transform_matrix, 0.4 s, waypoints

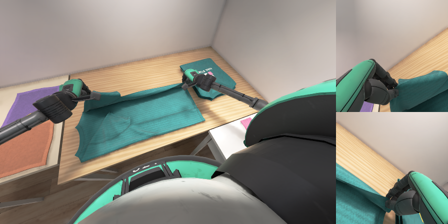R 551 -314 64, 38 1 -92, 92 0 38, 0, tips 15 38 125, 20 54 126, 4 52 127, -13 47 122, -28 49 110. L 524 195 171, 41 0 -91, -91 -1 -41, 0, tips 14 -36 125, 21 -50 125, 4 -49 126, -12 -48 121, -27 -49 109. Base. Head -20 56. Camera 86 -24 571, 48 -19 -85, -34 -94 2
right matrix: -0.009 0.923 0.384 0.551 1.000 0.004 0.013 -0.314 0.011 0.384 -0.923 0.064; gripper: 0.000; thumb: 0.015 0.038 0.125; index: 0.020 0.054 0.126; middle: 0.004 0.052 0.127; ring: -0.013 0.047 0.122; little: -0.028 0.049 0.110
left matrix: 0.007 -0.914 0.407 0.524 -1.000 -0.008 0.001 0.195 0.002 -0.407 -0.914 0.171; gripper: 0.000; thumb: 0.014 -0.036 0.125; index: 0.021 -0.050 0.125; middle: 0.004 -0.049 0.126; ring: -0.012 -0.048 0.121; little: -0.027 -0.049 0.109
base: 0.000 0.000 0.000
head: -0.349 0.978

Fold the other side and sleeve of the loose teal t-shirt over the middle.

right matrix: -0.011 0.878 0.479 0.537 1.000 0.002 0.018 -0.313 0.015 0.479 -0.878 0.060; thumb: 0.017 0.059 0.117; index: 0.020 0.041 0.121; middle: 0.005 0.043 0.123; ring: -0.013 0.048 0.121; little: -0.028 0.050 0.110
left matrix: 0.008 -0.870 0.493 0.470 -1.000 -0.008 0.003 0.193 0.002 -0.493 -0.870 0.151; thumb: 0.017 -0.057 0.118; index: 0.020 -0.039 0.122; middle: 0.005 -0.043 0.123; ring: -0.012 -0.047 0.121; little: -0.028 -0.050 0.109
base: 0.000 0.000 -0.001
